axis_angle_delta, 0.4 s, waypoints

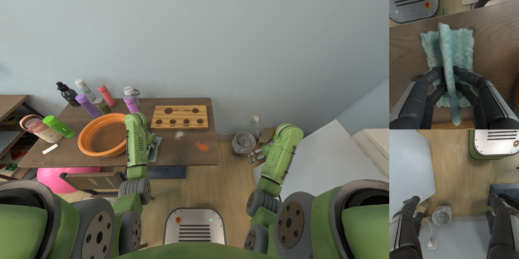R 412 -392 786, 0 0 -100, 1 100 0, 126, tips 18 -74 147, 18 74 147, -18 74 147, -18 -74 147. L 503 276 766, 1 0 -100, 18 98 0, 0, tips 18 2 146, 18 -13 146, -18 -8 147, -18 7 147. Base. Head 0 53. Camera 106 -1 1483, 60 0 -80, 0 -100 0

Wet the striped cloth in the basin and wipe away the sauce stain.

right position: 0.0 0.0 0.0
left position: 0.5 -0.3 6.6; rotation: 0.16 0.64 0.75 0.3; thumb: 0.0 -2.6 -1.7; index: 0.0 3.7 -2.3; middle: 0.0 3.8 -2.6; ring: 0.0 -3.7 -2.6
base: 0.0 0.0 0.0
